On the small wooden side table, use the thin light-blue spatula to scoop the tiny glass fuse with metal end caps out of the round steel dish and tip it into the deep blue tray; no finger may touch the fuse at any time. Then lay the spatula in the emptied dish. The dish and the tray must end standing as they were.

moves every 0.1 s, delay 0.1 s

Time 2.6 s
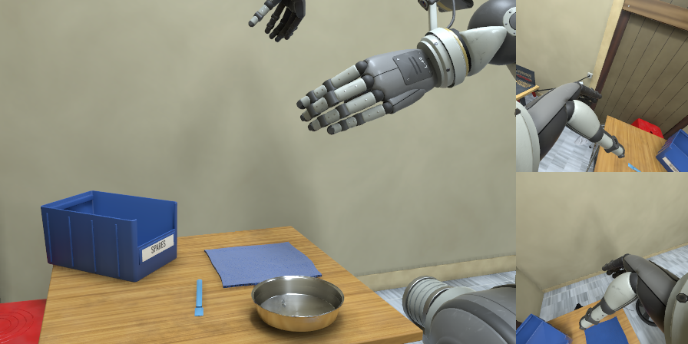C512 R502481511435574518537510592081t513490603i518589604m503590605r489590602l476588586e546404538 L520512399434552554563500577081t513510603i518411604m503411605r489410602l476412586e628535380

hold
R499504500 L500505500e501504512
R498513499500500499500e492513501 L499514500501500499500e503513540
R495526499501500497500e484525500 L498532500501500496500e504518558
R491541498502500494500e473532494 L498548500502500493500e506518541
R490550497503500491500e465535488 L499557500503500491500e507517515
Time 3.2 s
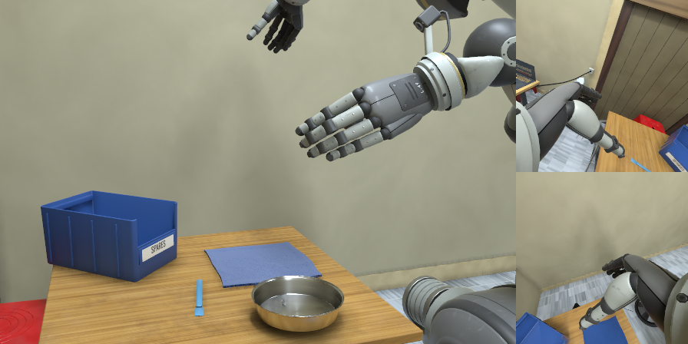C512 R501490510438576518537508593081t513490603i518589604m503590605r489590602l476588586e542409538 L520522399437554555563496577081t513510603i518411604m503411605r489410602l476412586e630539394

R491547496503500491500e467533488 L501552499503500491500e506517503
R494537498502500493500e476530493 L502540500502500493500e503517501
R497522499501500496500e488522499 L502523501501500496500e499515501
hold
hold
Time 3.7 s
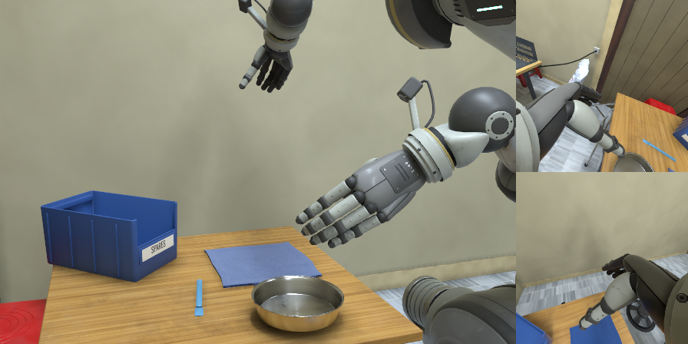C512 R498509509448583521538500593081t513490603i518589604m503590605r489590602l476588586e528425534 L520543399444560557562485577081t513510603i518411604m503411605r489410602l476412586e632548398

hold
hold
hold
Rm500499500
Ri498500500m500487500r500493501l500499501
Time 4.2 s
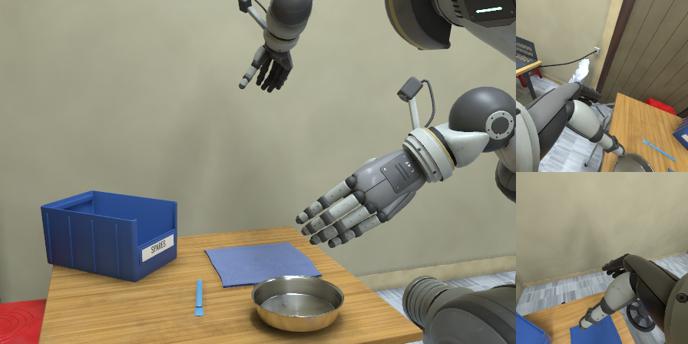C512 R498509509448582521538500593081t513490603i518589604m503590605r489590602l476588586e528426534 L520542399444559557562485577081t513510603i518411604m503411605r489410602l476412586e632548398

Ri497500500m500460488r500468497l501483506
Ri496500500m501453471r501447475l505456499
Ri497500500m502464460r502454458l506447476
Rm502484469r502476461l504464460
Ri499500500r501495479l501488466
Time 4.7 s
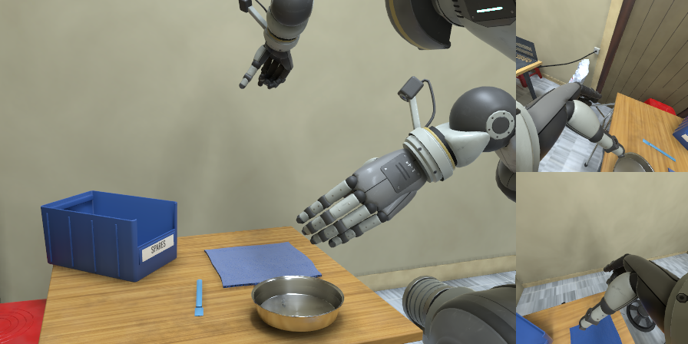C512 R498509509448582522538500593062t513490603i514589604m505539572r491535571l482536576e528426534 L521542399444559557562485577081t513510603i518411604m503411605r489410602l476412586e632548398

Rm500499495r500500491l500500484
Rr500500495l501500496
R500501500m500500499l500500498
R501503500498501500500
R502507499495503499500
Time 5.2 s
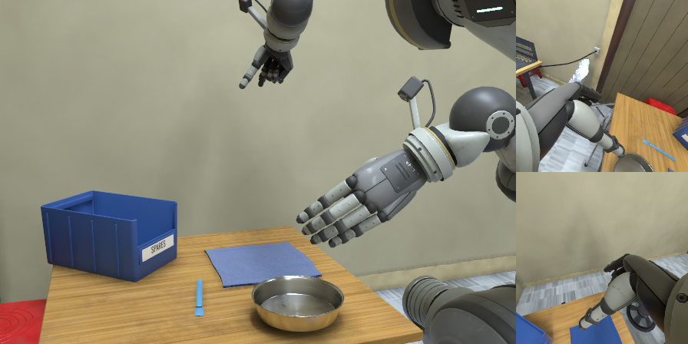C512 R498509509448582521538500593061t513489603i513589604m505537563r492533556l482532550e528426534 L521542399444559557562485577081t513510603i518411604m503411605r489410602l476412586e632548398

R505512499491506498500e503506506
R506517497487508498500e505506509
R508521495484511498500e506509513
R510524491480513498500e507514515
R511527487476516497500e509517518
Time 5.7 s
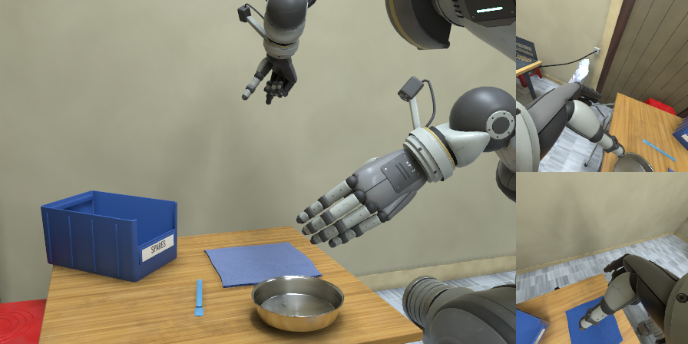C512 R501518507452587510551518584061t513489603i513589604m505537563r492533556l482533550e530429539 L521542399444559557562485577081t513510603i518411604m503411605r489410602l476412586e632548398

R511528482473519497500e511520521
R511528477471522497500e511524521
R509526471468524496500e512527520
R506523466466527496500e514531522
R503519462464530496500e516534522
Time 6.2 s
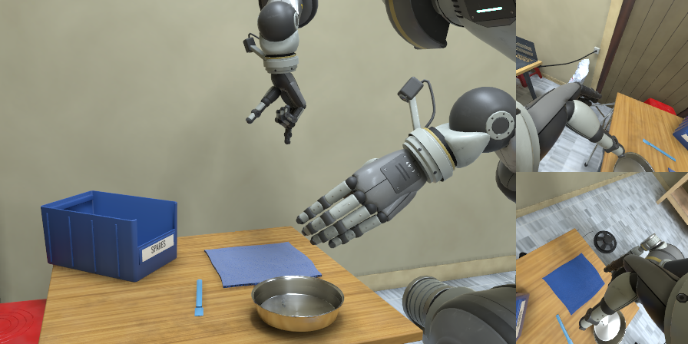C512 R506531496455588484575547546061t513489603i513589604m505537563r492533556l482533550e535440549 L521543399444559557562485577081t513510603i518411604m503411605r489410602l476412586e632548398

R498514459463533495500e515536519
R491508457462535494500e515539517
R485502458461537493500e514542515
R479498461461538492500e515545512
R473496467461539491500e514547508
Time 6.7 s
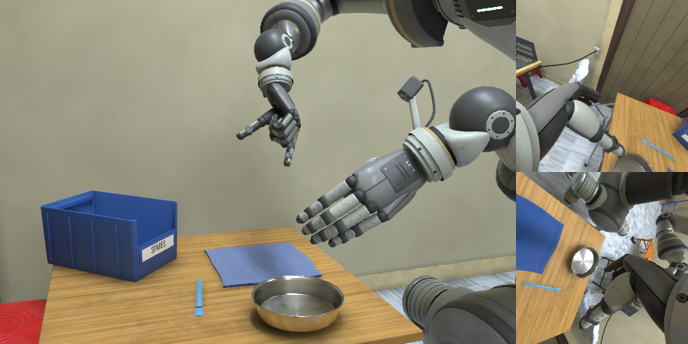C512 R503536474444572460582542461061t513489603i513589604m505537563r492533556l482533550e543460558 L521542399444559557562485577081t513510603i518411604m503411605r489410602l476412586e632548398

R469495473462540489500e514548504
R466496481463540488500e512548501
R465497487464540487500
R466503494466539485500
R469508499468537484500
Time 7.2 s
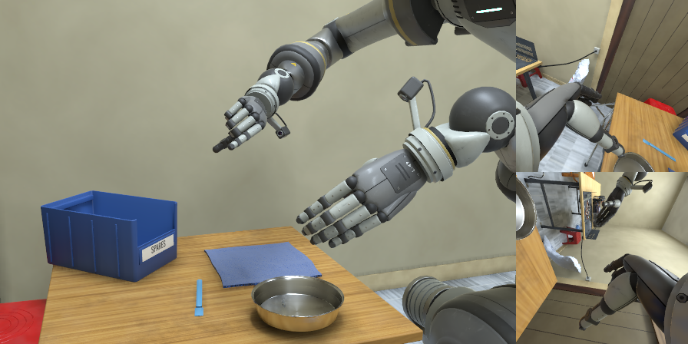C512 R484534461426558465524474407061t513489603i513589604m505537563r492533556l482533550e549484560 L521542399444559557562485577081t513510603i518411604m503411605r489410602l476412586e632548398

R473514503471536484500e506542488
R477518505474534484500e503536486
R482522505476532484500e504536484
R488526505478530484500e505536482
R493528504481527485500e503532482
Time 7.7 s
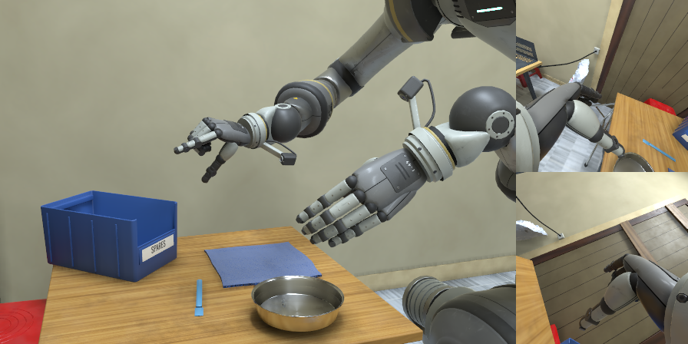C512 R472543464428567481457435437061t513489603i513589604m505537563r492533556l482533550e553506553 L521542399444559557562485577081t513510603i518411604m503411605r489410602l476412586e632548398

R497528502484524485500e502528482
R500527500487521486500e501524483
R503524499489518488500e501520484
R505522498491515490500e501517486
R505518497493512491500e501514488
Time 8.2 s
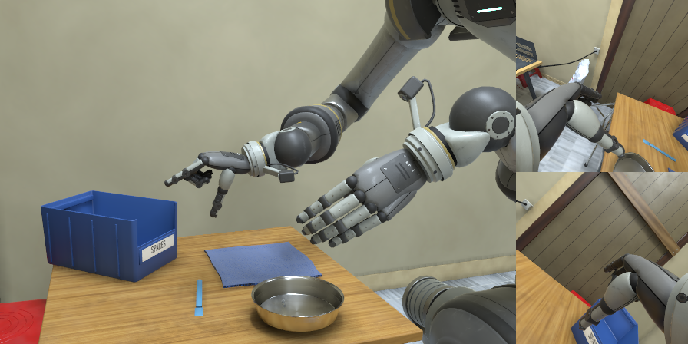C512 R472558465440579488424439479061t513489603i513589604m505537563r492533556l482533550e554521544 L521542399444559557562485577081t513510603i518411604m503411605r489410602l476412586e632548398

R504514497495509493500e500511490
R504510498497507495500e500507493
R503506499
R501502499499501499500
hold
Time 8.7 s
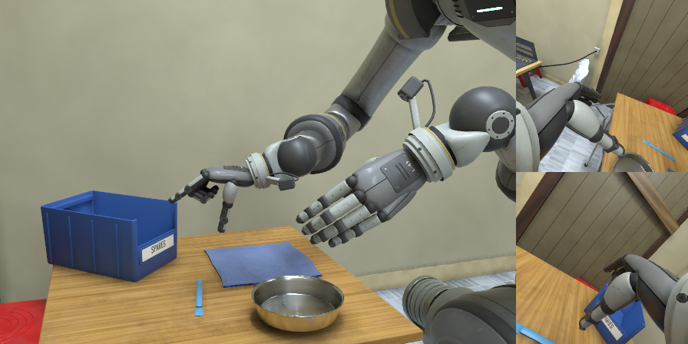C512 R474564464446584490416445493061t513489603i513589604m505537563r492533556l482533550e554526539 L521542399444559557562485577081t513510603i518411604m503411605r489410602l476412586e632548398

hold
hold
R499501500501500499500t500503501i500497501
R498504500501500498500t500506501i500494501
R498508500501500497500t500509500i500491499
R497511500501500495500t500510495i500490494
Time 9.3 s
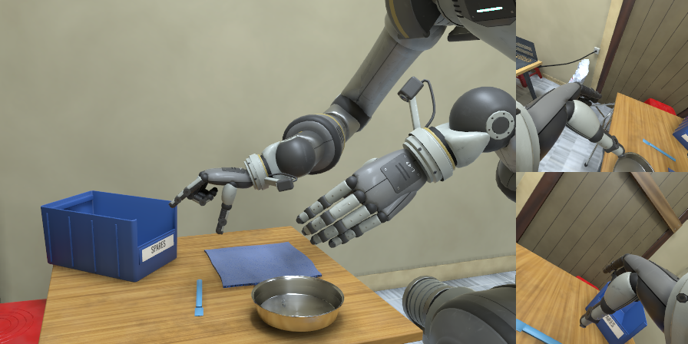C512 R473565463448585490415448493054t513494604i513584605m505537563r492533556l482533550e553526539 L521543399444559557562485577081t513510603i518411604m503411605r489410602l476412586e632548398

R496514500501500494500t500511489i500490489
R495516499501500493500t500511487i500491488
R495517499502500493500t500510490i500491492
R495517499502500493500t500510495i500491496
R496517499502500493500t501510498i501490499
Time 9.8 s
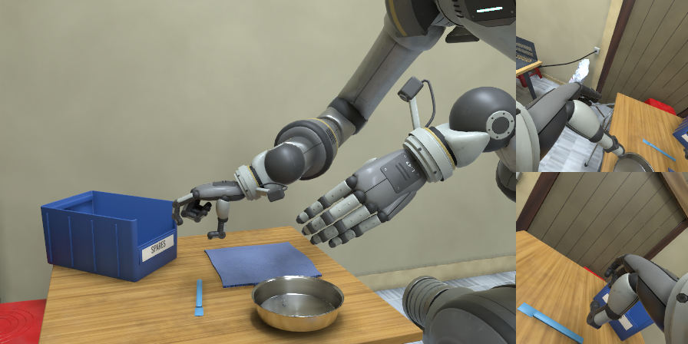C512 R471573463458591492410458492029t513511591i513568592m505537563r492533556l482533550e551527536 L521543399444559557562485577081t513510603i518411604m503411605r489410602l476412586e632548398

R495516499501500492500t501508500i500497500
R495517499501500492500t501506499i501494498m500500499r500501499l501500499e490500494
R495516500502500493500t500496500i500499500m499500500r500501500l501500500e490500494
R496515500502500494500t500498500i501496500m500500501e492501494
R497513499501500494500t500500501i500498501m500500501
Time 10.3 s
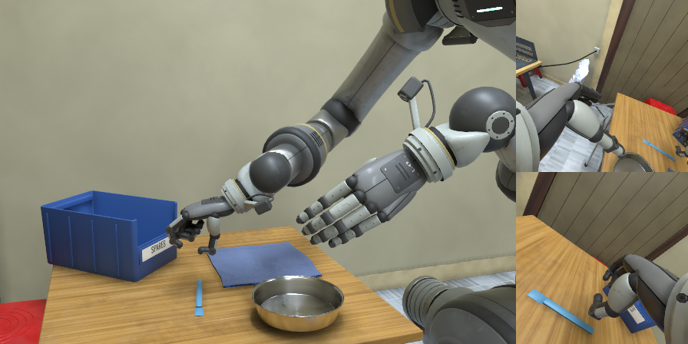C512 R469581463470595495405469491016t514520590i514559590m505537562r492534555l482533550e547528533 L521542399444559557562485577081t513510603i518411604m503411605r489410602l476412586e632548398

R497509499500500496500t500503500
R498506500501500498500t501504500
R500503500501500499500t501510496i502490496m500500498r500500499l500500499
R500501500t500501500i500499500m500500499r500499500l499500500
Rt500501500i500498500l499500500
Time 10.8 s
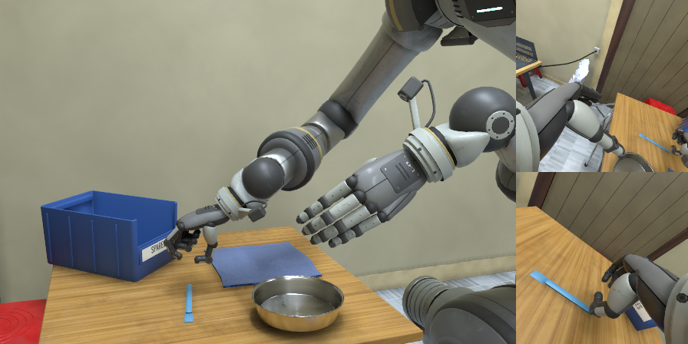C512 R469586463476597496403476491008t515524589i515553590m505537562r492534555l482533550e545529531 L521542399444559557562485577081t513510603i518411604m503411605r489410602l476412586e632548398

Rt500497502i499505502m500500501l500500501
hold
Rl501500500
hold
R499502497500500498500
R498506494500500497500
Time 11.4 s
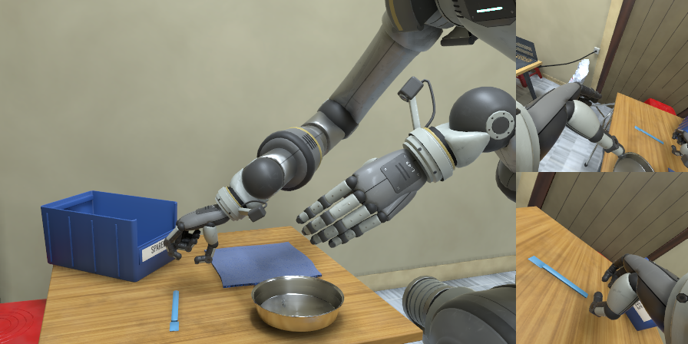C512 R468586463476597496403476491012t515522591i514557591m505537562r492533556l482533550e545529531 L521542399444559557562485577081t513510603i518411604m503411605r489410602l476412586e632548398

R496511489501500494500
R495515486502499492500
R493517484502499491500
R494519483502499490500
R494518483501499490500
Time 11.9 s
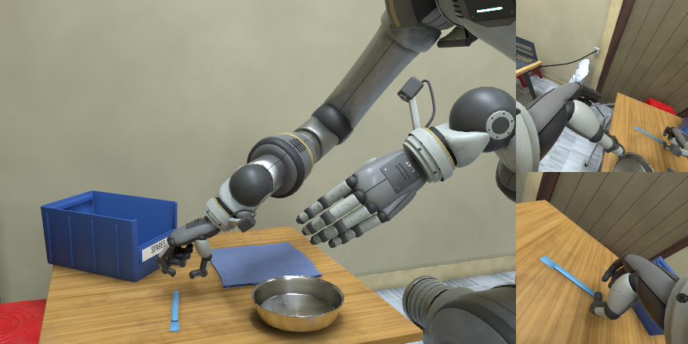C512 R466592457487599498401487490012t515522591i514557591m505537562r492533556l482533550e540531523 L521543399444559557562485577081t513510603i518411604m503411605r489410602l476412586e632548398

R495516485501499492500
R496514491501499495500
R498511495501500497500
R499509498
R500507499
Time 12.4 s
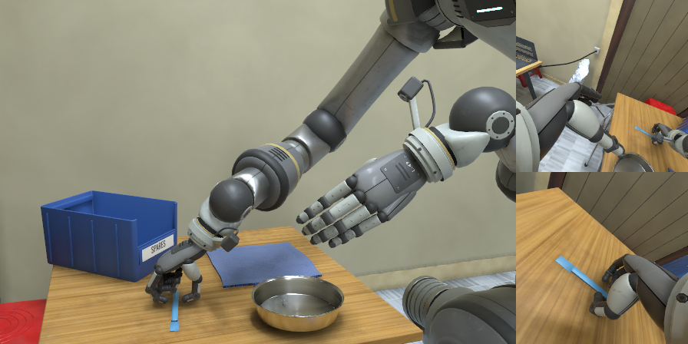C512 R465600451499600500401499488012t515522591i514557591m505537562r492533556l482533550e535534514 L521543399444559557562485577081t513510603i518411604m503411605r489410602l476412586e632548398

R500505500
R500504501
hold
hold
R500502501t500502500i500499501
R500500501t500505500i500496501
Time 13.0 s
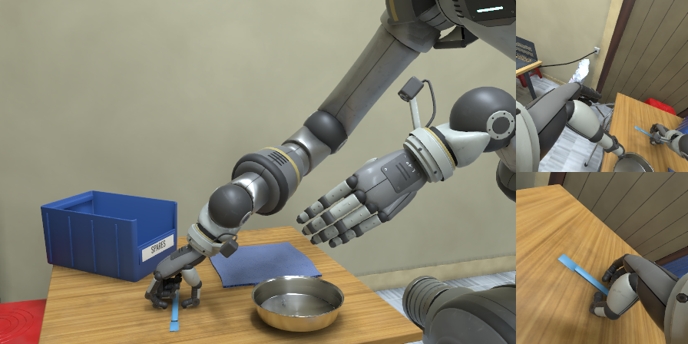C512 R464602451500600500401500489012t515522590i515557591m505537562r492533556l482533550e535534513 L521542399444559557562485577081t513510603i518411604m503411605r489410602l476412586e632548398

hold
Ri500495500
Ri501495500
Rt500501500i501495500
Rt500501500i501496500
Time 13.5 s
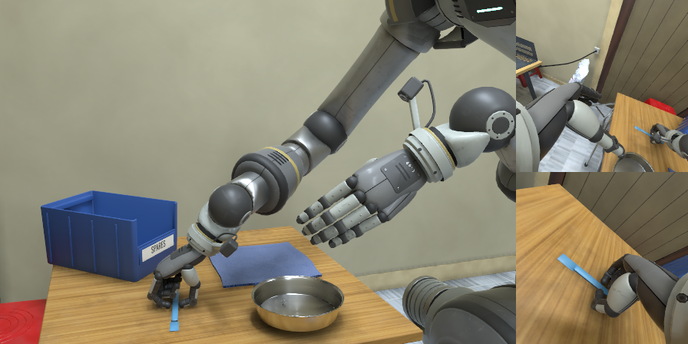C512 R464602451500600500401500489004t515527590i515550591m505536562r492533556l482533550e535534513 L521543399444559557562485577081t513510603i518411604m503411605r489410602l476412586e632548398

Rt500502500i500496500
Rt500499500i500499500
Rt500501499i500498499m500500499r500501499
Rt501504498i501496498m500500497r500500498l500500498
Rt501506497i501495497r500500497
Rm500500497l501500498
Rt500506498i500494498m500500497r500500498l501500498
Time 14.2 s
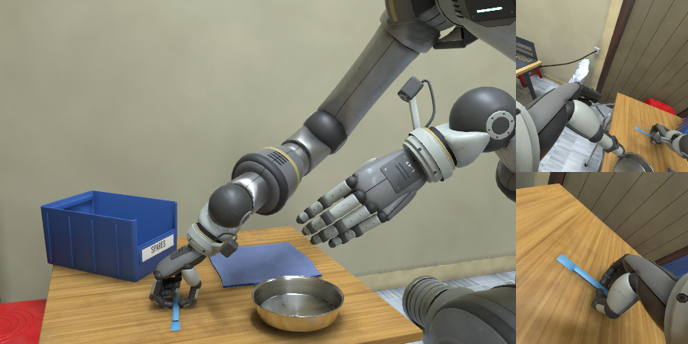C512 R464602451500600500401500489001t515528590i516547591m505537560r492533554l482533549e535534513 L521542399444559557562485577081t513510603i518411604m503411605r489410602l476412586e632548398

Rr500500498
Ri501494498m500500497r500500498l500500498
Rr500500498l500500498
hold
Rm500500498r500500498l500500498
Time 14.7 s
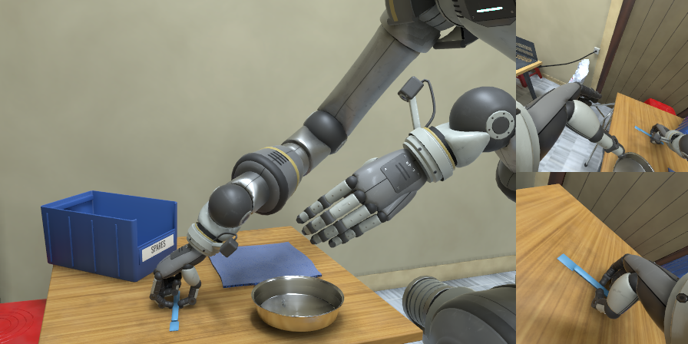C512 R464602451500600500401500489001t515528590i515547592m505537556r492533551l482533546e535534513 L521542399444559557562485577081t513510603i518411604m503411605r489410602l476412586e632548398

R500500500
R500498500e497497502
R500495500m500501498r500501499l500501499
R500492500
R501488500501498500500
R501484500502496500500
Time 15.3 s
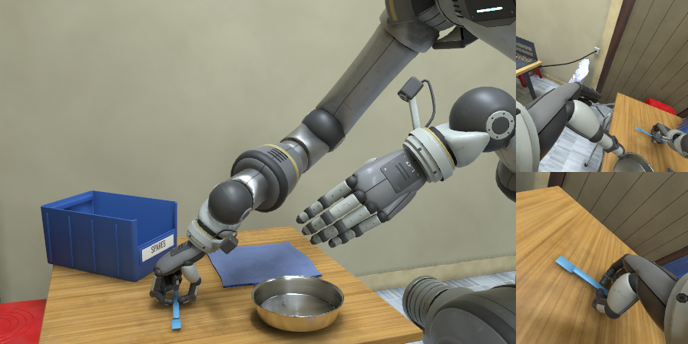C512 R464600451500600500401500489001t514528590i515547592m505537553r492534548l482534544e534533514 L521542399444559557562485577081t513510603i518411604m503411605r489410602l476412586e632548398

R502479500504494501500i501494496r499501499l500501499
R504476500506491502500
R504474501508487502500
R505474501510485503500
R507477500510484504500r500501499
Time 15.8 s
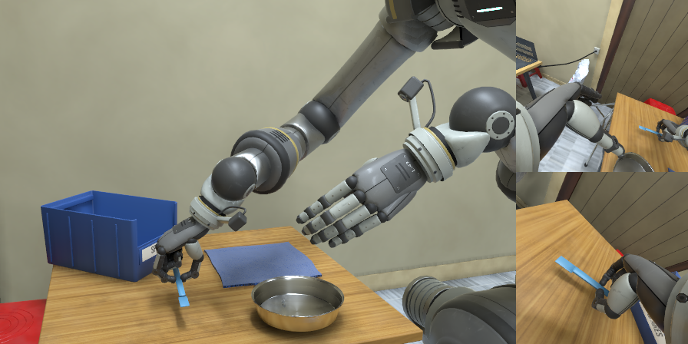C512 R466589451497600508403499475002t514528590i515547592m505538553r491535547l482535543e532529519 L521542399444559557562485577081t513510603i518411604m503411605r489410602l476412586e632548398

R509480499509484505500e493487512
R511485498508484506500
R512490497507483506500
R513493497506483507500
R513493497506484508500
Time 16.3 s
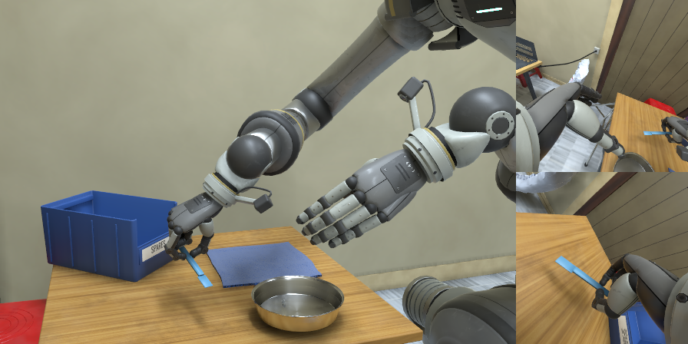C512 R470579451482596522415497447002t514528590i515547592m505538553r491536547l482535542e530523525 L521543399444559557562485577081t513510603i518411604m503411605r489410602l476412586e632548398

R514494497506484507500
R513494496506483507500
R513494497506483508500
R514494497506483508500
R514495497506484507500
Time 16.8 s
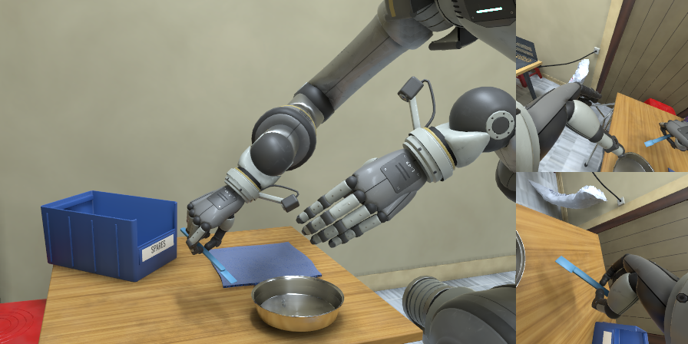C512 R477576449462589524436493423002t514528590i515547592m505538553r491536547l482535542e532520530 L521542399444559557562485577081t513510603i518411604m503411605r489410602l476412586e632548398

R513495497505484507500
R513494497505483508500
R513494497506483508500e499489509
R514495498506483508500
R514497498505483507500
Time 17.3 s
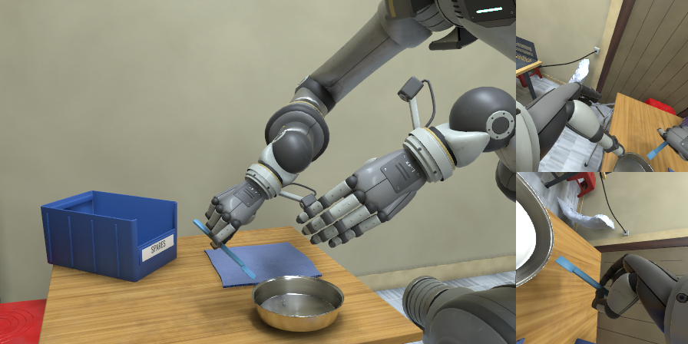C512 R483572447443580518464496407002t514528590i515547592m505538553r491536547l482535542e532516535 L521542399444559557562485577081t513510603i518411604m503411605r489410602l476412586e632548398

R516502498504483507500
R517505498503483507500
R517508499502485506500
R515509499501487505500
R511508499500490504500
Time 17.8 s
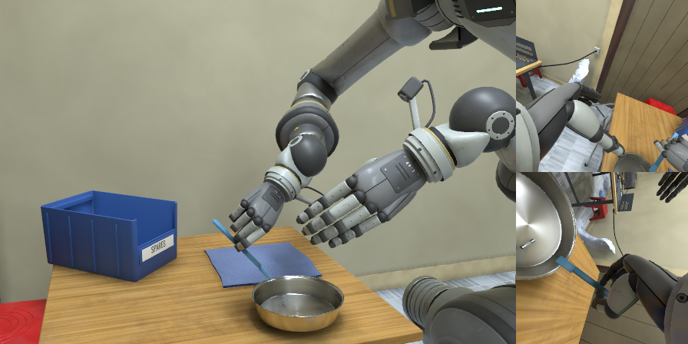C512 R491573446430571504494499400002t514528590i515547592m505538553r491536547l482535542e535513539 L521542399444559557562485577081t513510603i518411604m503411605r489410602l476412586e632548398

R506505500500493502500
R503503500
hold
hold
hold
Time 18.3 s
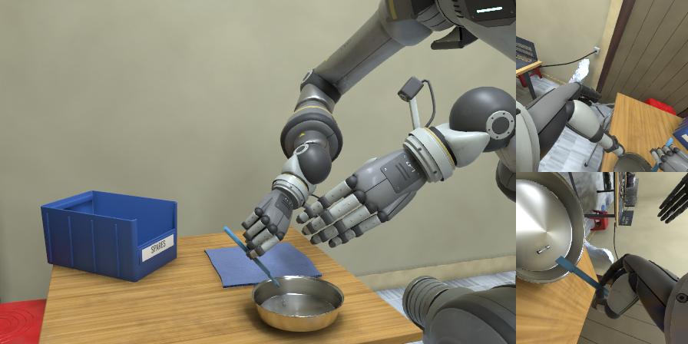C512 R495575445427568497504500400002t514528590i515547592m505538553r491536547l482535542e536513541 L521542399444559557562485577081t513510603i518411604m503411605r489410602l476412586e632548398

R499502500
R499505500499501500500
R500511500498502500500
R500514500498502500500
R500514499
R500512499499501500500
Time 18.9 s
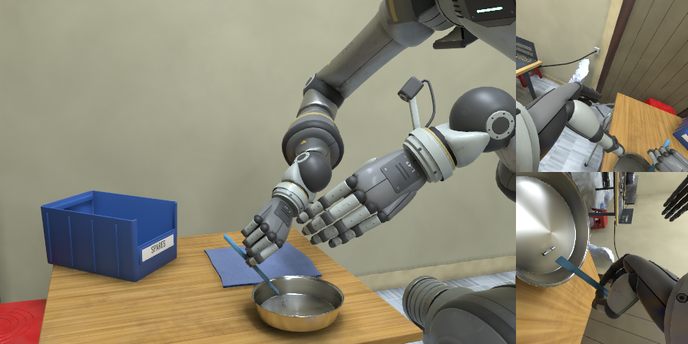C512 R494580445427568497502498400002t514528590i515547592m505538553r491536547l482535542e538516540 L521543399444559557562485577081t513510603i518411604m503411605r489410602l476412586e632548398

R501510500499501499500
R502508500500500497500
R502507500500500494500
R502506500500500491500
R502505500501500489500
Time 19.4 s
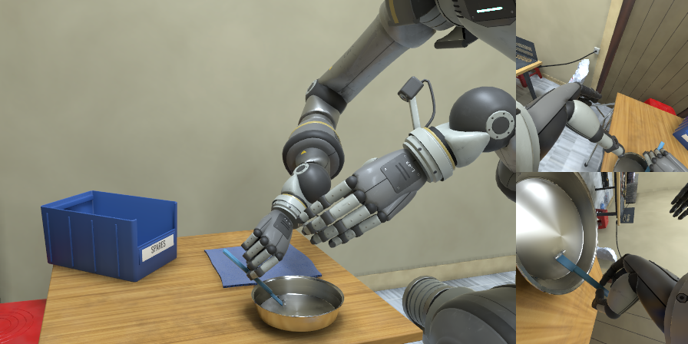C512 R495585445430572497501497400002t514528590i515547592m505538553r491536547l482535542e539518538 L521542399444559557562485577081t513510603i518411604m503411605r489410602l476412586e632548398

R503506499501499489500
R504506499501499489500
R505505500501499490500
R505503500500499492500
R506503499500498494500
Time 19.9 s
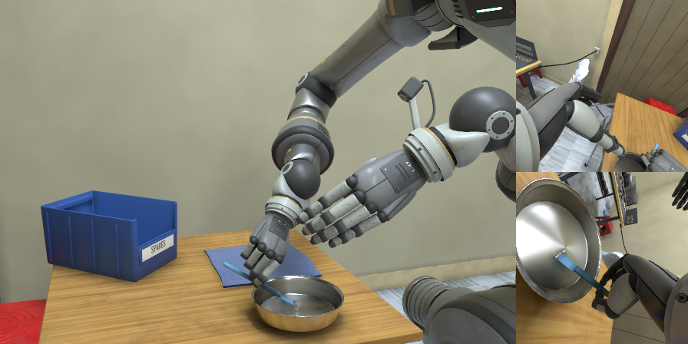C512 R497588445444583497502498400002t514528590i515547592m505538553r491536547l482535542e533514537 L521543399444559557562485577081t513510603i518411604m503411605r489410602l476412586e632548398

R507502499500497496500
R507501498501497498500
R508501498501496499500
R508500497500496499500
R507500498500495499500
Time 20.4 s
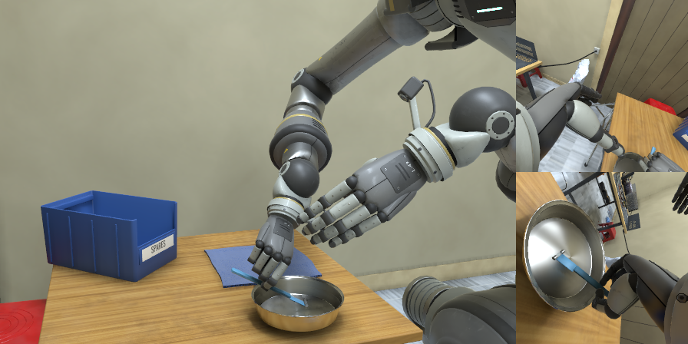C512 R501589444451587495507498400002t514528590i515547592m505538553r491536547l482535542e531512536 L521542399444559557562485577081t513510603i518411604m503411605r489410602l476412586e632548398

R507500498500495500500
R507501498500494500500
R508500497500493500500
R507500497500493500500
R507500497500493500500
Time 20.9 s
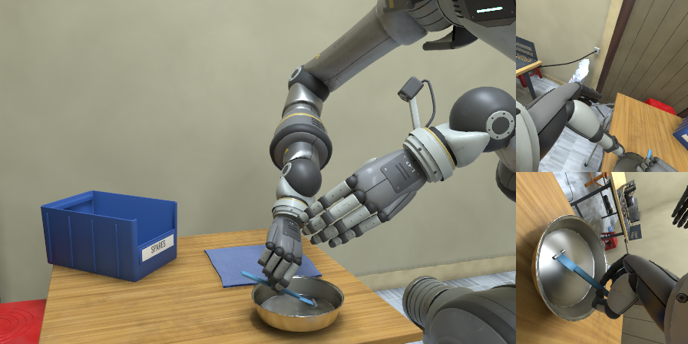C512 R505589442452587490517498402002t514528590i515547592m505538553r491536547l482535542e529511536 L521542399444559557562485577081t513510603i518411604m503411605r489410602l476412586e632548398

R507500497500492500500
R507500496500491500500
R507500496500491500500
R507500497500491500500
R507500497500491500500
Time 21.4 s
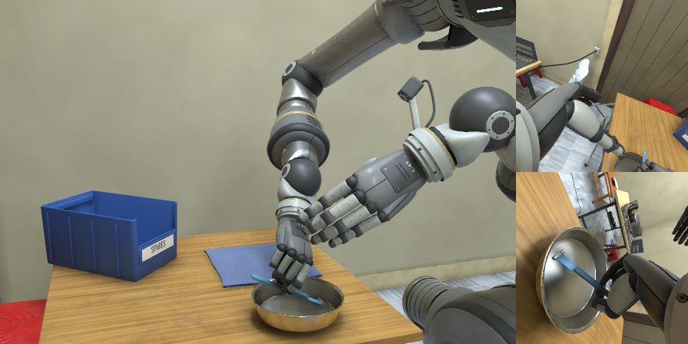C512 R509589440454587483532498405002t514528590i515547592m505538553r491536547l482535542e525508535 L521542399444559557562485577081t513510603i518411604m503411605r489410602l476412586e632548398

R506500497500492500500
R504500498500494499500
R503500499500496500500
R501500499500498500500
hold
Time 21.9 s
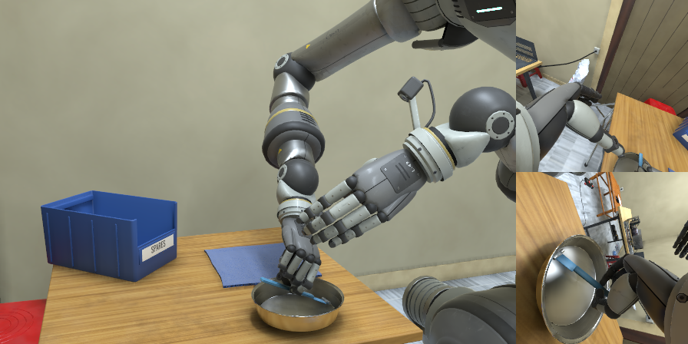C512 R512589439456587477543498410002t514528590i515547592m505538553r491536547l482535542e521505532 L521542399444559557562485577081t513510603i518411604m503411605r489410602l476412586e632548398

hold
hold
hold
Re504504503
Re509508505
Re512510506
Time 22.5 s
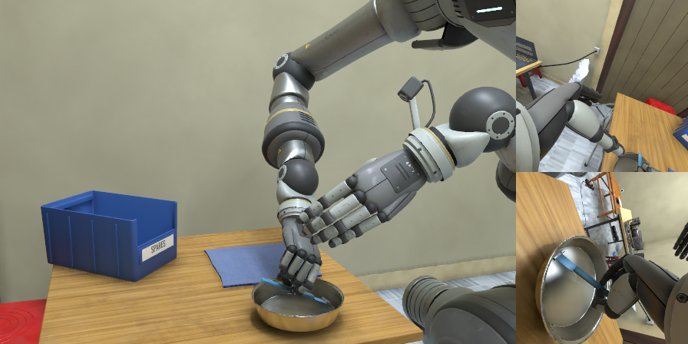C512 R512589439457587477544498410002t514528590i515547592m505538553r491536547l482535542e521505532 L521543399444559557562485577081t513510603i518411604m503411605r489410602l476412586e632548398

Re514511506
Re515512506
Re516512505
Re517513505
R501500500e518514505
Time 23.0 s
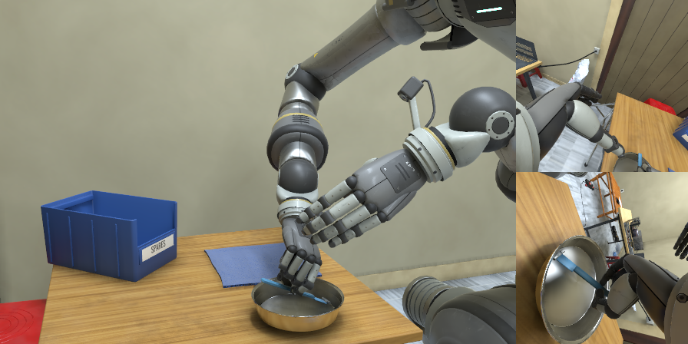C512 R512589439457587477544498410002t514528590i515547592m505538553r491536547l482535542e528511535 L520542399444559557562485577081t513510603i518411604m503411605r489410602l476412586e632548398

Re519516504
Re521516503
hold
hold
hold
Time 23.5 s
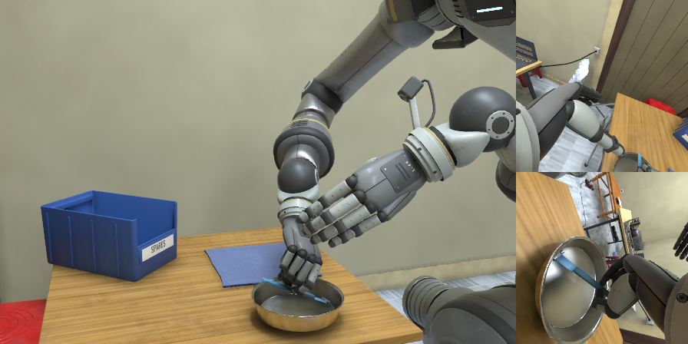C512 R512589439457587477544498410002t514528590i515547592m505538553r491536547l482535542e537518537 L521542399444559557562485577081t513510603i518411604m503411605r489410602l476412586e632548398

hold
Rt502506498r500501500
hold
R501500500499499500500
R501500501498501501500
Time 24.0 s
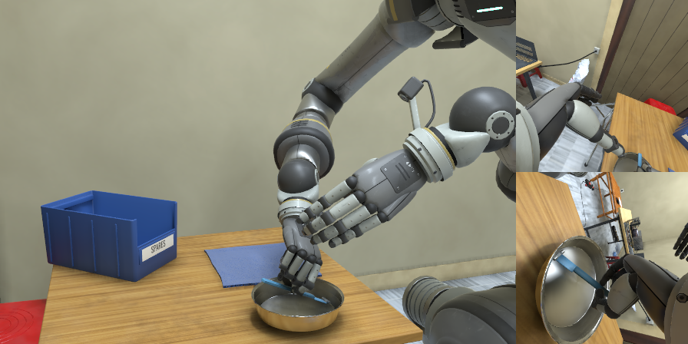C512 R512589439457587477544498410002t514528590i515547592m505538553r492536547l482535542e537518537 L521543399444559557562485577081t513510603i518411604m503411605r489410602l476412586e632548398

R499500504499506501500
R499500507500511500500
R498500508500514500500
R498501508500513500500
R499500505500508500500
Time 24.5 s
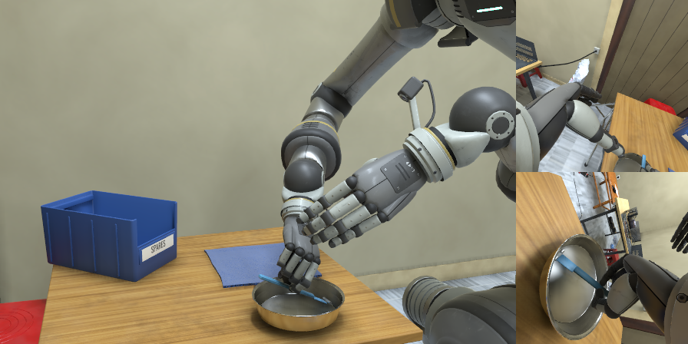C512 R511589441454587481532497405002t514528591i515547592m505538553r492536547l482535542e544520539 L521543399444559557562485577081t513510603i518411604m503411605r489410602l476412586e632548398

R500501501502503500500
R501501497506501502500
R502500496510500503500
R503500496512500504500
R503500495512500504500
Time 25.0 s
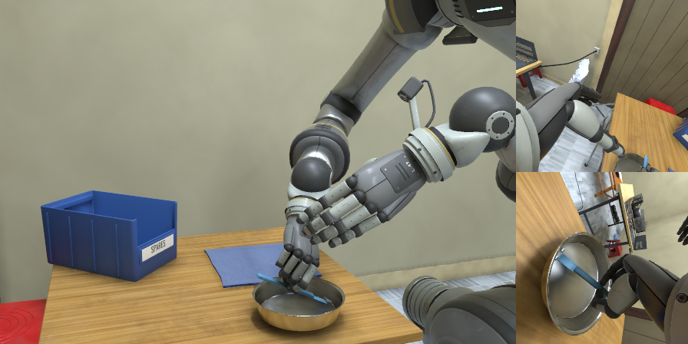C512 R511589442451587491526505403002t514528591i515547592m505538553r492536547l482535542e548524538 L521543399444559557562485577081t513510603i518411604m503411605r489410602l476412586e632548398

R503500495512500504500
R502500496511500503500
R501500498506501502500
R501500498502499501500
R503500498500493500500
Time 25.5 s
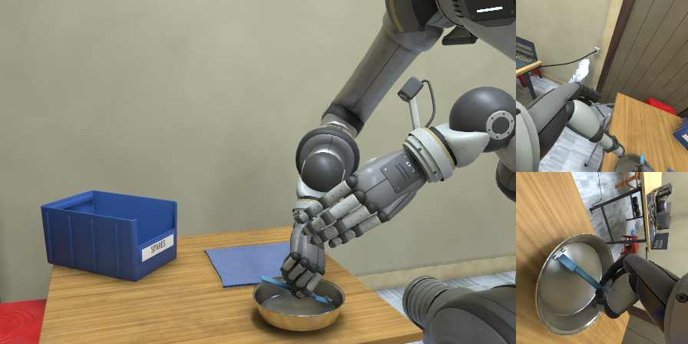C512 R512589440446584508525524406002t515528591i515547592m505538553r492536547l482535542e548530531 L521543399444559557562485577081t513510603i518411604m503411605r489410602l476412586e632548398

R505500496500488500500
R506501495500486500500
R507501494500486500500
R507501495500486500500
R505500497499488499500
